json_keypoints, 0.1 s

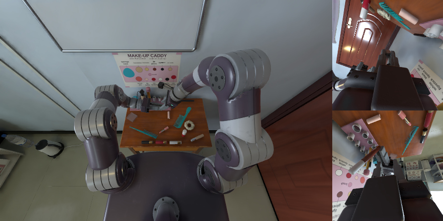R 417 15 976, 16 47 -87, -98 14 -10, 31. L 456 34 894, -6 -98 -17, 96 -1 -28, 14. Base. Head 0 57. Camera 12 1 1547, 54 0 -84, 0 -100 0
{"right": {"points": [398.4, -42.0, 1080.1, 442.8, 11.2, 978.8, 392.2, 18.6, 973.5]}, "left": {"points": [463.8, 152.1, 914.6, 472.6, 33.9, 889.4, 440.2, 34.3, 898.8]}, "base": [0.0, 0.0, 0.000], "head": [0.001, 0.998]}

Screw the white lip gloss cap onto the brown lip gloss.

{"right": {"points": [399.2, -43.6, 1078.6, 449.5, 13.3, 981.8, 398.5, 4.2, 965.2]}, "left": {"points": [463.8, 152.0, 914.5, 465.9, 33.9, 891.2, 446.7, 34.2, 896.8]}, "head": [0.003, 0.997]}
